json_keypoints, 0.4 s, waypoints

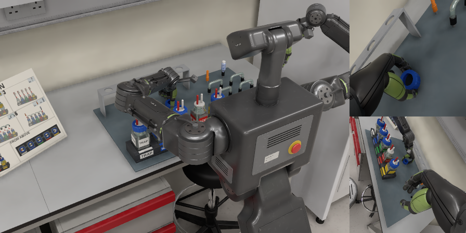R 309 -301 284, 0 1 -100, 69 72 1, 24, tips 15 27 124, 24 66 125, 6 66 126, -10 40 66, -22 39 60. L 607 -10 26, 0 0 -100, -92 39 0, 49, tips 15 -12 125, 24 -75 125, 6 -76 125, -10 -40 65, -21 -39 59. Base. Camera -669 663 1038, 70 -38 -60, -49 -87 -2
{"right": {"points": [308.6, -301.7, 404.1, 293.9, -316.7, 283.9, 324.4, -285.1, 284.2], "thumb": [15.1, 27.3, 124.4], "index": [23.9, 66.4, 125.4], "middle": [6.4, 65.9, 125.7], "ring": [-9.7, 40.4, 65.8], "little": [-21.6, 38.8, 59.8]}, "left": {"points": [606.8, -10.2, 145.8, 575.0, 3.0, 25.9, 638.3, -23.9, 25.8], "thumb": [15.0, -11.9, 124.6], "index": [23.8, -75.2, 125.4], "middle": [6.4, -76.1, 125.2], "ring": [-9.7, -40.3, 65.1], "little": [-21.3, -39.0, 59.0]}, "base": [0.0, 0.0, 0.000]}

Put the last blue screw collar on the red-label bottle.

{"right": {"points": [308.5, -301.7, 404.1, 293.8, -316.8, 283.9, 324.3, -285.1, 284.3], "thumb": [14.7, 27.3, 124.4], "index": [23.5, 67.0, 125.5], "middle": [5.7, 66.2, 125.1], "ring": [-9.7, 39.7, 65.8], "little": [-21.5, 38.8, 59.9]}, "left": {"points": [607.8, -9.7, 228.6, 583.3, 0.5, 108.6, 632.0, -20.2, 108.6], "thumb": [15.9, -27.8, 122.6], "index": [22.6, -67.2, 124.3], "middle": [6.4, -68.0, 123.0], "ring": [-9.6, -40.3, 60.6], "little": [-20.3, -39.0, 56.0]}}
